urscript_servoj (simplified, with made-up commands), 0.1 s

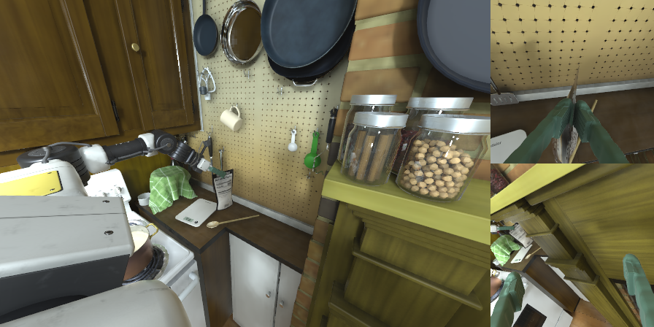R joints 15 64 51 136 -65 30 -68, 416 -327 408, 51 80 -31, 72 -59 -37, 124. L joints 88 100 -64 92 -43 9 -93, 550 743 278, 77 -3 -64, -4 -100 0, 2. Torso joints 516. Camera 147 72 642, 59 72 -37, 77 -64 0
right: servoj([0.2570, 1.1138, 0.8892, 2.3789, -1.1334, 0.5243, -1.1871])
right: rq_move(0)
left: servoj([1.5376, 1.7415, -1.1195, 1.6071, -0.7458, 0.1649, -1.6179])
left: rq_move(252)
set_torso([0.516])

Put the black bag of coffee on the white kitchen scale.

right: servoj([0.2567, 1.1134, 0.8903, 2.3789, -1.1344, 0.5245, -1.1877])
left: servoj([1.5183, 1.7992, -1.1520, 1.6281, -0.6938, 0.0770, -1.5118])
left: rq_move(255)
